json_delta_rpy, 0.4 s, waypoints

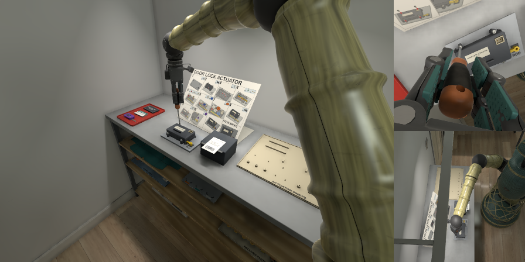R 884 -56 189, 0 -1 -100, -100 1 0, 30. Base. Camera 137 -16 490, 82 -15 -55, -17 -98 0

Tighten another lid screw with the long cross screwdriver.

{"arm": {"position": {"x": 0.9, "y": 1.0, "z": 6.7}, "rotation": {"roll": -0.1, "pitch": 0.2, "yaw": 12.1}, "grip": 0.00}}
